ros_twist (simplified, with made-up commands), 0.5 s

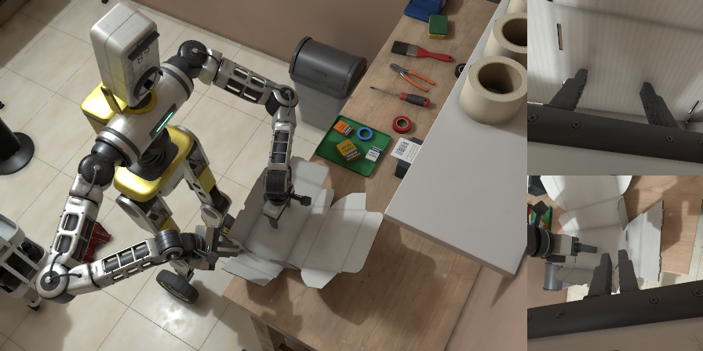R 429 -179 183, 46 51 -73, 32 -86 -40, 11. L 443 38 32, 0 1 -100, 3 -100 -1, 73. Base. Camera 901 -566 1560, -33 39 -86, 85 52 -9

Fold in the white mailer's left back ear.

right_twist: {linear: {x: 0.029, y: 0.182, z: -0.022}, angular: {x: -0.58, y: 0.60, z: -0.17}}
right_gripper: {position: 0.037}
left_twist: {linear: {x: 0.028, y: 0.047, z: 0.154}, angular: {x: -0.13, y: -0.02, z: 0.00}}
left_gripper: {position: 0.048}
cmd_vel: {linear: {x: 0.000, y: 0.000}, angular: {z: 0.000}}
